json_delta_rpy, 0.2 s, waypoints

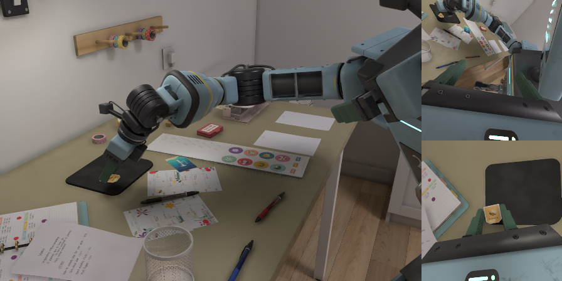R 697 -412 49, 45 -27 -85, -52 -86 0, 36. L 388 92 380, -18 -87 -45, -91 -2 41, 110. Camera 718 470 527, -27 -87 -42, -95 30 0

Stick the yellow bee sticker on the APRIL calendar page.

{"right": {"position": {"x": -20.1, "y": 29.7, "z": 7.1}, "rotation": {"roll": 0.2, "pitch": 0.5, "yaw": 7.0}, "grip": 0.30}, "left": {"position": {"x": -0.1, "y": 0.1, "z": -0.1}}}
